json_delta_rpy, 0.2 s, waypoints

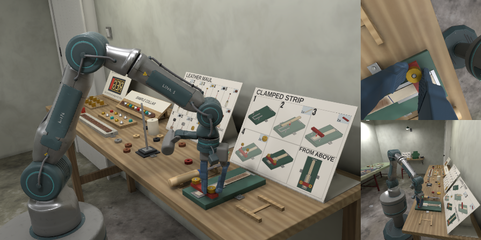R 371 -350 870, -5 8 -100, -59 81 9, 25. Camera -395 -1073 1434, 65 69 -30, 71 -70 -9

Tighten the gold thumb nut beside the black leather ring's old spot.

{"arm": {"position": {"x": 9.8, "y": 1.4, "z": 0.0}, "rotation": {"roll": 0.6, "pitch": 0.1, "yaw": -52.3}, "grip": 0.16}}
